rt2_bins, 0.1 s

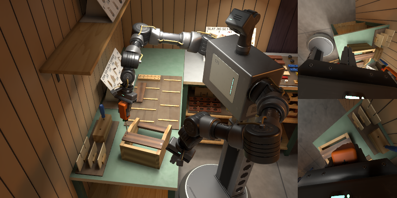R 614 -142 329, 25 19 -95, 60 -80 0, 42. L 499 223 310, 21 -24 -95, 62 -72 32, 0. Base. Camera 822 851 1264, -25 -72 -65, -93 36 -3

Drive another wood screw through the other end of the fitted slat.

0 131 128 127 128 128 128 181 128 128 128 128 128 128 243 128 128 128
